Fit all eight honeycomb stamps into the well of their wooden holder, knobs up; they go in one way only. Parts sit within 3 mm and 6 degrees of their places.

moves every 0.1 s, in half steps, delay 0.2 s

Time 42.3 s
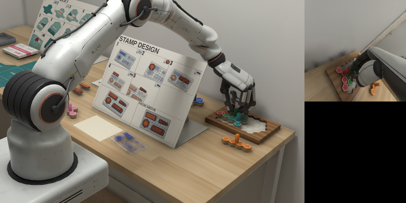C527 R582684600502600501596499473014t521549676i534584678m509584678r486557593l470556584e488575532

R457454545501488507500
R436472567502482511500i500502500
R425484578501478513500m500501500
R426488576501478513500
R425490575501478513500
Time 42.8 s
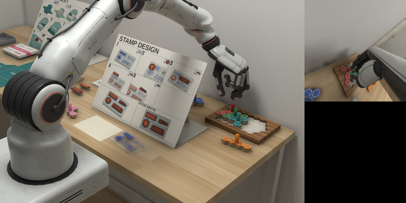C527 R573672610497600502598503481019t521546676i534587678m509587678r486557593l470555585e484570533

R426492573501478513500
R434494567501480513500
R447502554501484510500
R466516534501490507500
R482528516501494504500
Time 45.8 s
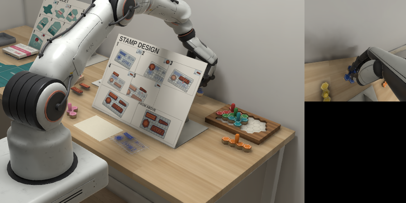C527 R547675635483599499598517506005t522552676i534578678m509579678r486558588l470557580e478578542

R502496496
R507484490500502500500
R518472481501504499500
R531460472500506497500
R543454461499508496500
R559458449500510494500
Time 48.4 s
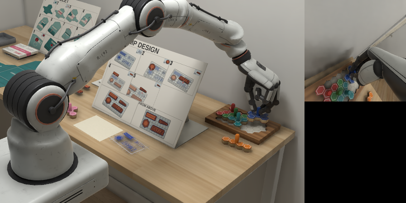C527 R600679591499600500597500474005t521552676i533578678m509579678r486558587l469557578e497580528

hold
R499500499500502500500
R499502496501504499500
R499510496
R499514499
R497514500
R497508500
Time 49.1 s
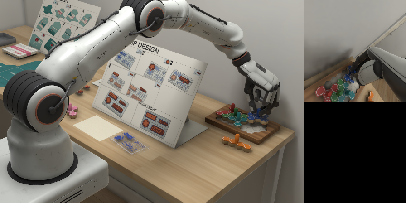C527 R600680591500600500596500472005t521552676i533578678m509579678r486558587l469557578e497580528

R497506497
R497506497
R499506499
R500506500
hold
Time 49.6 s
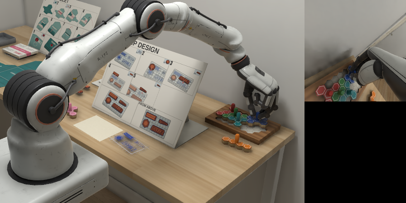C527 R600683591500600500596500472005t521552676i533578678m509579678r486558587l469557578e497582528

R499502499
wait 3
Rt500501500i500499500
Rt500499500i500500501m500499500
Ri500501500m500501500
Rt500498500i500502499m500502500
Rt500498500i500502499m500503500
Rt500497500i500503500m500504500
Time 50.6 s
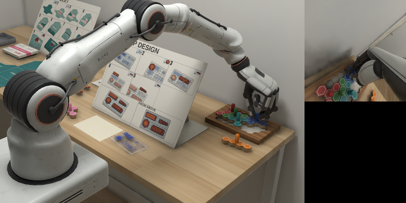C527 R600685591500600500596500472006t521551677i534579679m509579678r486558587l469557578e498583529

Rt500499500i500503500
Ri500503500m500503500r500500503l500500502
Rm500501500r500499504
Rr500499504l500500502
Rr500500503l501500502
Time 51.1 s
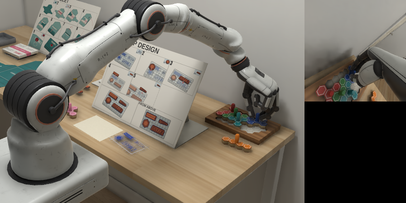C527 R600685591500600500596500472013t521549677i534583678m509584678r486558587l469557579e498583529

Rr500500503l501500502
Rl501500502
R499490499l500500502
R499472499l500499502
R494450500
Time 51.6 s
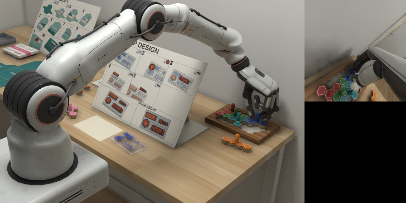C527 R600685591500600500596500472014t521549677i534584678m509584678r486557593l470556583e498583529

R483434502l501499501
R466422507t500497500i500503500m500503500
R443416512
R430416516
R423416517
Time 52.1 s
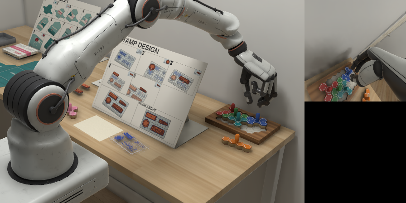C527 R595669593500600501596500472017t521547677i534586678m509586678r486557594l470555585e494574527

R421418518
R421418518
R423422517
R421422518500500503500
R420422517
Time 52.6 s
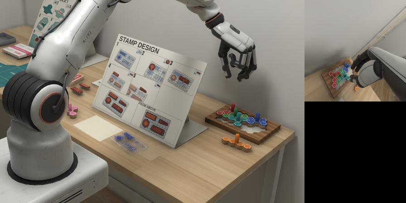C527 R577649597501600501596499472020t521546677i534587678m509587678r486557594l470555585e480557524

R416424515
R413430512
R409438510
R402444509500498503500
R396454506
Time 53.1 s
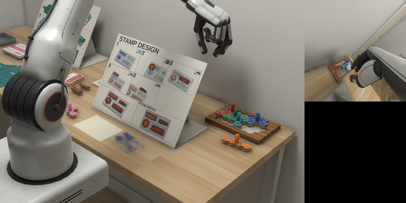C527 R552627602501600502596500472020t521546677i534587678m509587678r486557594l470555585e467546519

R392466501499498501500
R390478501
R388492500
R391508500497498503500
R390524501
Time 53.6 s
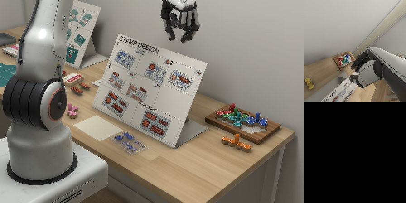C527 R524618604501600502596499474020t521546677i534587678m509587678r486557594l470555585e454538512

R392536501500498503500
R397544500500498503500
R398550501
R402552503499498501500
R405556503
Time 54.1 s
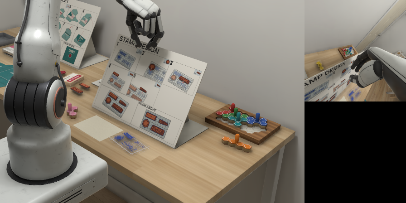C527 R495627605501600502597499475020t521546677i534587678m509587678r486557594l470555585e445535509

R405558503498498504500
R406560505498496504500
R408560503
R406560505
R409558505501498501500
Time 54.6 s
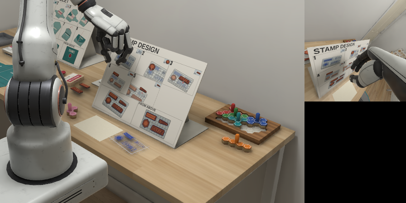C527 R469643606501600500597499477020t521546677i534587678m509587678r486557594l470555585e438537514

R406560505
R406560505500498503500
R409560505
R418560505500498503500
R432554503
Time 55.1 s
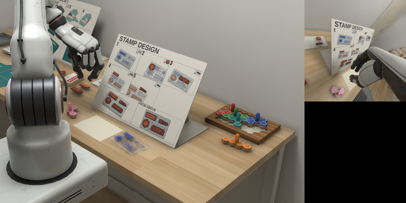C527 R443659608501600500598499478020t521546677i534587678m509587678r486557594l470555585e428543522

R449548501500498503500
R469540502
R486530499
R496518498
R499510499
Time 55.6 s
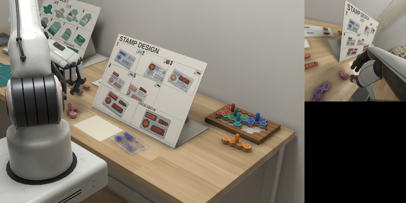C527 R429673610501600499598499479020t521546677i534587678m509587678r486557594l470555585e420551530

R501504499
hold
hold
hold
hold
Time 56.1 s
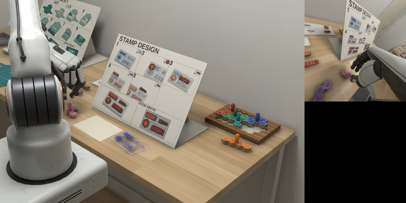C527 R428675610500600500598500480020t521546677i534587678m509587678r486557594l470555585e420552531

hold
R501500499
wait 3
R502518496
R500538494
R500550494
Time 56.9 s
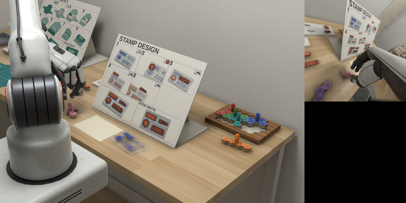C527 R428676610500600500598500480020t521546677i534587678m509587678r486557594l470555585e420552531

R500544497t500503500i500497500m500497500
R502534496t500506500i500495500m500495500
R500522497i500495500m500495500
R500510497t500505500i500494500m500495500
R500500497t500504500i500494500m500495500
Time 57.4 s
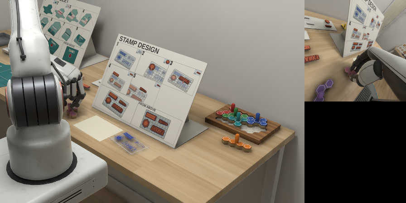C527 R428687609500600500598500480012t521550677i534583678m509583678r486557594l470555585e418557536

R500486497t500504500i500494500m500495500
R500472497t500501499i500498499m500499499
R501458499t501505498m500499498r500500498l500501498
R501450499i499499499m500499499r500500496l501501497
R501454499t501504499r500500496l501501496
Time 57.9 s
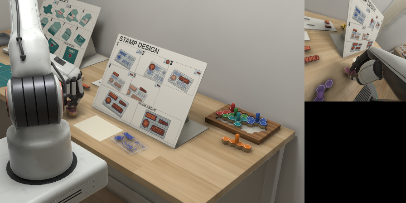C527 R428684609500600500598500480005t521552677i534578678m509579678r486557594l470555585e418556535

R500464497i499497499r500501496l501501496
R500480497
Rr500501497l500500498
hold
hold
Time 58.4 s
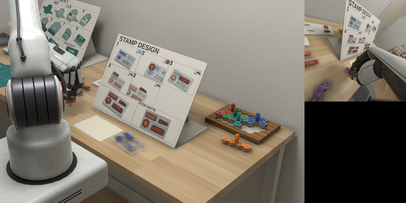C527 R428676609500600500598500480004t521553676i534579678m509579678r486558588l470557579e420551531

R512486492500496500500
R525472485501492501500
R543462476501488501500
R558458466499484501500
R575454458499482501500
R586456451500480503500
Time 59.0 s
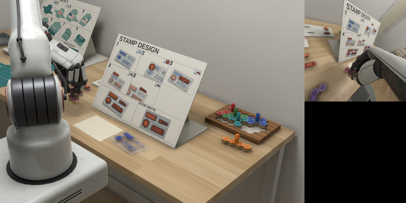C527 R433671607499600500599501485004t521553676i534579678m509579678r486558586l469557578e423546526

R590462447497480503500
R594466446499480501500
R596468447499480501500
R596470445499480501500
R596470445499482499500
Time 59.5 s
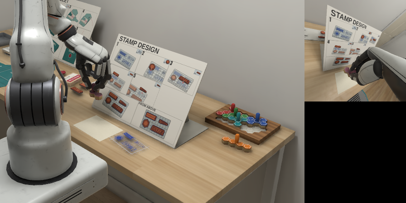C527 R456661594496600499600504504004t521553676i534578678m509579678r486558586l469557578e434534506

R596472445499482499500
R597474446499480499500
R596474445499482499500
R596474445499482499500
R596476445499482499500
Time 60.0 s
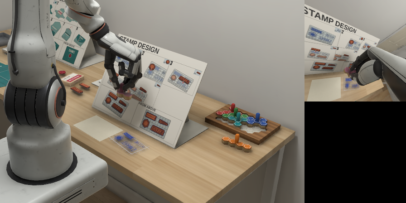C527 R482654579494600496597506523004t521553676i534578678m509579678r486558586l469557578e440528486

R596478445499482499500
R594478446500482497500
R598482447500482497500
R600484449500484497500
R601488453499484496500
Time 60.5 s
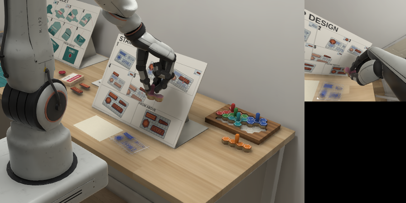C527 R505648566494600495592507539004t521553676i534578678m509579678r486558586l469557578e439526475

R599490460500484494500
R595494470502484496500
R594500478502484496500
R594506490502484493500
R595512502502484493500
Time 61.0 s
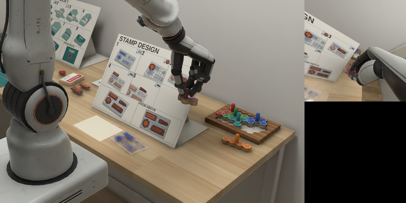C527 R534645554497600494583506555004t521553676i534578678m509579678r486558586l469557578e444527477

R593522518503484494500
R595530532504482496500
R590536545506480495500
R587538553509480495500
R587540556509480495500
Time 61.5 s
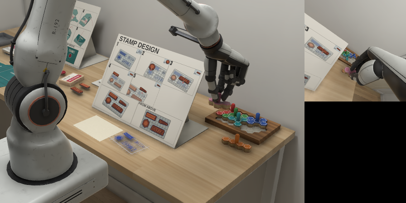C527 R559650556500600495573503568004t521553676i534578678m509579678r486558586l469557578e463532487

R584540556510478496500
R583546557512478495500
R576552550512480495500
R555562536510484496500
R530566521509490498500
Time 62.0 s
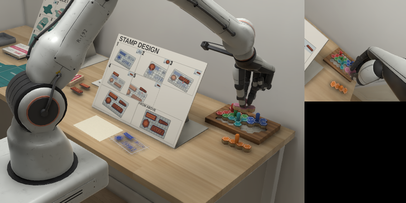C527 R583661571503600501557498582004t521553676i534578678m509579678r486558586l469557578e488547498

R509556510
R500542506
R496528504
R496518501
R499506501
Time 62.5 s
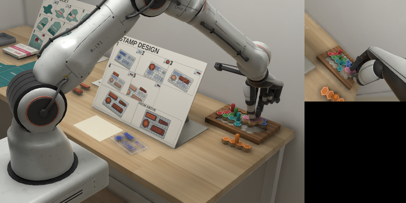C527 R592675576504600505550494586004t521553676i534578678m509579678r486558586l469557578e499559502

R497502500
R497500500501500499500
hold
hold
hold
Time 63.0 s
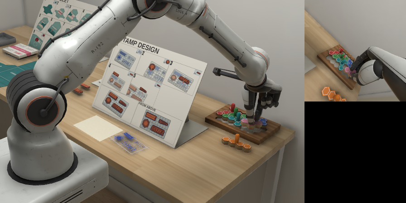C527 R592679576505600506550492586004t521553676i534578678m509579678r486558586l469557578e500560503

hold
hold
R496498498
hold
hold
R497498500t500503499
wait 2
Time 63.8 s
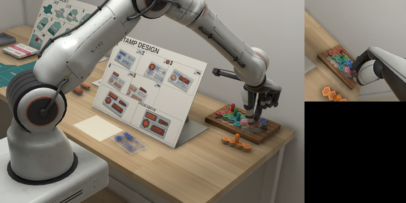C527 R591679576505600506550492586004t521553676i534578678m509579678r486558586l469557578e500560502

R500498497499502501500
R500502497
R499510499
R499516499
R497512500
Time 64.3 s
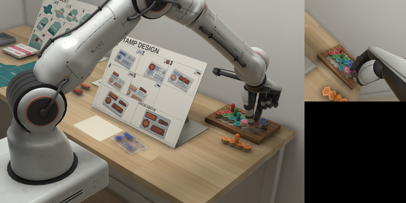C527 R591680576504600506551493586004t521553676i534578678m509579678r486558586l469557578e500560503

R497508500
R497508500
R497508500
R499506499
R499504499
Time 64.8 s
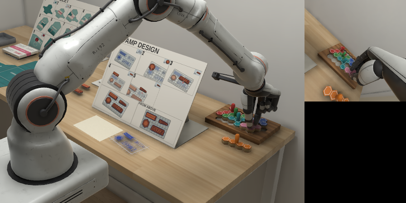C527 R591684576504600506551493586004t521553676i534578678m509579678r486558586l469557578e501562503

R499504499
R499502499
hold
hold
hold
R497500497t500502499i500499499
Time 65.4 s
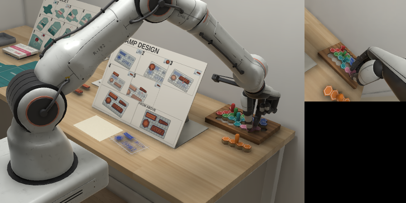C527 R591685576504600506551493586004t521553676i534578678m509579678r486558586l469557578e502563504

Rt500501500i500499500m500499500
Rt500499500i500501500m500501500
Rt500498500i500501500m500502500
Rt500498500i500502500m500503500
Rt500497500i500503500m500503500
Rt500498500
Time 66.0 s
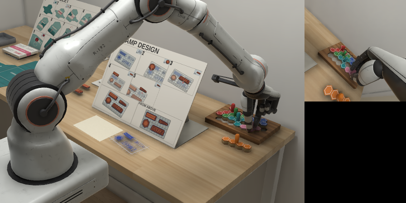C527 R591685576504600506551493586007t521551676i534580678m509581678r486558586l469557578e502563504

Rt500499500i500502500m500502500
Ri500502500r500500503l500500502
Rl501498504
Rr500501504
Rr500500503l500500502
Rr500500503l500500502
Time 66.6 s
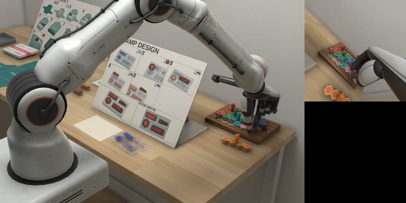C527 R591685576504600506551493586013t521549676i534584678m509584678r486558589l469556580e502563504

R499494499l500500502
R499480499r500499502
R497462500
R493440507499502501500
R484426518499506501500t500497500i500503500m500503500
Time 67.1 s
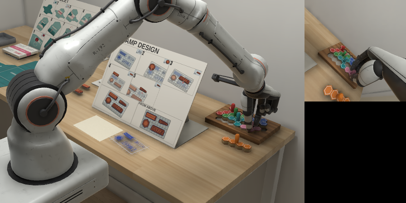C527 R591685576504600506551493586013t521549676i534584678m509584678r486558593l469555584e501562503

R470418533496510501500
R457412545496512504500
R450410552496514504500
R445414553496514504500
R443416553496514504500
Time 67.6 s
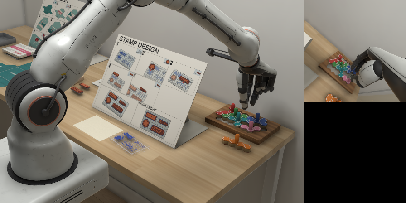C527 R585665582503600504557495582019t521546676i534587678m509587678r486557594l469555584e492552503

R440416550496516504500
R436418548496516504500
R432422547496516504500
R426424544496518504500
R421428538497518506500
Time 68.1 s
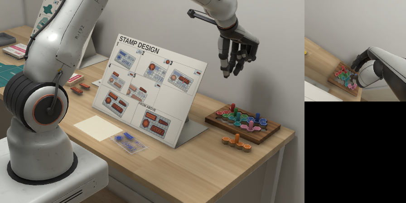C527 R571645594500600501568499574019t521546676i534587678m509587678r486557594l469555584e477543505

R414436533497518506500
R408444530497520503500
R400452524497520503500
R396458520496520504500
R392470515496520504500
